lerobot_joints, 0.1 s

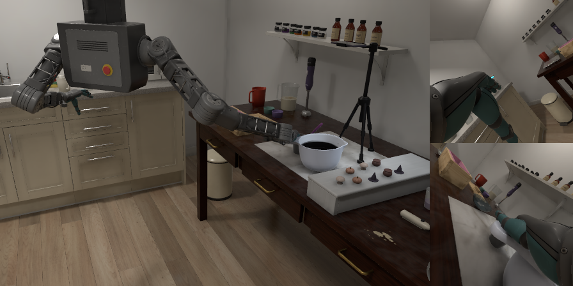R joints 140 134 -140 68 131 -35 -97, 296 -771 900, 39 -20 -90, 92 3 39, 0, tips 66 96 78, 22 50 74, 5 50 72, -12 57 89. L joints -62 -6 36 136 111 -38 -94, 255 367 1000, 64 -6 -77, -75 18 -64, 96, tips 15 12 123, 21 -106 124, 4 -106 125, -13 -107 122. Torso joints 555. Base. Camera -1321 -977 1576, 87 32 -38, 35 -94 1
{"right_j1.pos": 139.6, "right_j2.pos": 134.4, "right_j3.pos": -140.3, "right_j4.pos": 67.6, "right_j5.pos": 130.6, "right_j6.pos": -35.2, "right_j7.pos": -96.8, "right_grip.pos": 0, "right_thumb_x.pos": 65.7, "right_thumb_y.pos": 96.5, "right_thumb_z.pos": 77.5, "right_index_x.pos": 22.2, "right_index_y.pos": 50.1, "right_index_z.pos": 73.7, "right_middle_x.pos": 5.0, "right_middle_y.pos": 50.3, "right_middle_z.pos": 72.2, "right_ring_x.pos": -12.2, "right_ring_y.pos": 56.8, "right_ring_z.pos": 88.9, "left_j1.pos": -61.7, "left_j2.pos": -6.4, "left_j3.pos": 36.2, "left_j4.pos": 135.8, "left_j5.pos": 110.9, "left_j6.pos": -38.4, "left_j7.pos": -93.9, "left_grip.pos": 100, "left_thumb_x.pos": 15.0, "left_thumb_y.pos": 12.0, "left_thumb_z.pos": 123.1, "left_index_x.pos": 21.1, "left_index_y.pos": -105.7, "left_index_z.pos": 124.2, "left_middle_x.pos": 4.0, "left_middle_y.pos": -106.2, "left_middle_z.pos": 125.3, "left_ring_x.pos": -12.6, "left_ring_y.pos": -106.9, "left_ring_z.pos": 121.5, "t1.pos": 555.5, "forward.pos": 0.0, "left.pos": 0.0, "turn_left.pos": 0.0}

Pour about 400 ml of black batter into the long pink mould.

{"right_j1.pos": 138.3, "right_j2.pos": 133.7, "right_j3.pos": -140.8, "right_j4.pos": 68.1, "right_j5.pos": 129.8, "right_j6.pos": -33.4, "right_j7.pos": -95.0, "right_grip.pos": 0, "right_thumb_x.pos": 64.5, "right_thumb_y.pos": 95.4, "right_thumb_z.pos": 80.1, "right_index_x.pos": 22.2, "right_index_y.pos": 49.1, "right_index_z.pos": 70.7, "right_middle_x.pos": 5.0, "right_middle_y.pos": 50.3, "right_middle_z.pos": 69.2, "right_ring_x.pos": -12.1, "right_ring_y.pos": 55.1, "right_ring_z.pos": 86.5, "left_j1.pos": -61.9, "left_j2.pos": -6.5, "left_j3.pos": 36.3, "left_j4.pos": 135.9, "left_j5.pos": 111.0, "left_j6.pos": -38.5, "left_j7.pos": -94.0, "left_grip.pos": 100, "left_thumb_x.pos": 15.0, "left_thumb_y.pos": 12.0, "left_thumb_z.pos": 123.1, "left_index_x.pos": 21.1, "left_index_y.pos": -105.6, "left_index_z.pos": 124.2, "left_middle_x.pos": 4.0, "left_middle_y.pos": -106.2, "left_middle_z.pos": 125.3, "left_ring_x.pos": -12.6, "left_ring_y.pos": -106.9, "left_ring_z.pos": 121.5, "t1.pos": 555.3, "forward.pos": -0.1, "left.pos": 0.1, "turn_left.pos": 0.0}
